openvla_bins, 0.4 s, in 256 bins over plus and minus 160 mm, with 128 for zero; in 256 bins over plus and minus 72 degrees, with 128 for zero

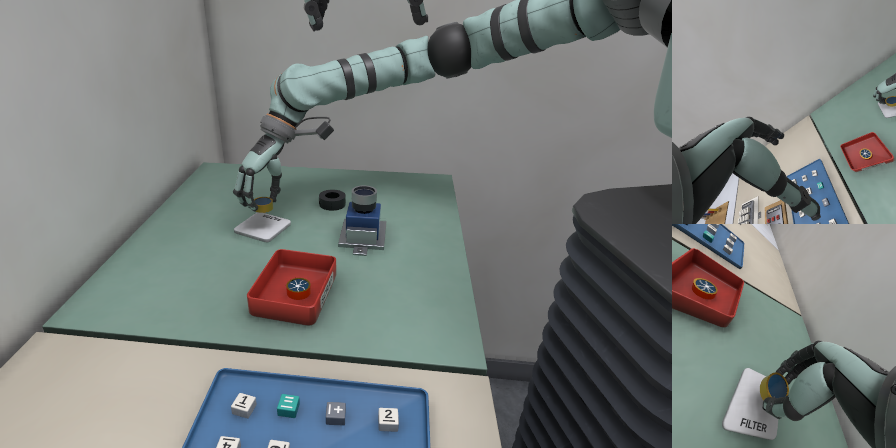R -132 -42 856, 0 87 50, -74 33 -58, 29, tips 13 17 104, 18 59 105, 3 58 105. L 31 -196 450, 1 87 49, 99 -7 11, 81, tips 13 10 103, 18 -89 104, 3 -90 105. Base. Camera 448, 0 -87 -49

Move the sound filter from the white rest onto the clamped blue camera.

173 102 107 128 128 128 47 128 128 128 128 128 128 128 128 128 128 128 128 128 128 128 255 128 128 128 128 128 128 128 128 128 128 128 128
